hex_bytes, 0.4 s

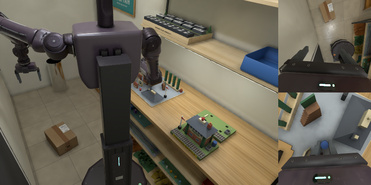R 151 905 1355, 28 95 -13, -43 0 -90, 25. L -691 734 1091, 0 100 0, 95 0 31, 110. Base. Camera 941, 3 59 81, 100 -5 0

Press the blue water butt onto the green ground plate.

BA587C63D8148027E2FF17FC8027FE800800800000800800800
